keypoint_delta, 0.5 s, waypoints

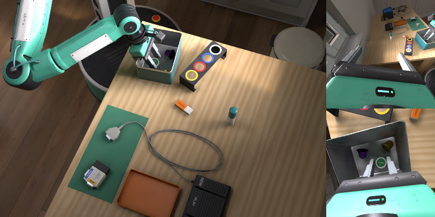R -71 1127 740, 35 93 -10, -28 0 -96, 36. L 366 836 911, -22 38 -90, -82 43 38, 110. Camera 1973, -3 90 44, 100 4 0

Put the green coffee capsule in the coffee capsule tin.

R500501501504500513496500485 L500500500500501499500500499
